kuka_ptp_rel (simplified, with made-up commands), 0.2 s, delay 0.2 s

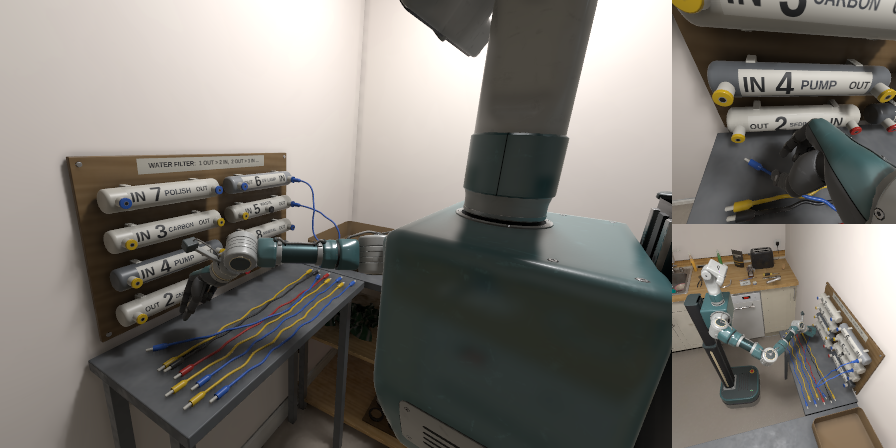R joints 64 27 -70 84 39 -58 86, 683 11 91, 11 49 -86, 96 -29 -4, 11, tips 15 28 125, 15 65 126, 6 44 75, -10 40 66, -22 39 60. Torso joints 692. Base. Camera 10 314 505, 58 -77 -27, -79 -61 5

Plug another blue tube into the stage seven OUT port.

PTP_REL {A1 -0.66, A2 -0.75, A3 0.11, A4 -0.89, A5 -1.32, A6 0.74, A7 1.13}
GRIP(11.4)
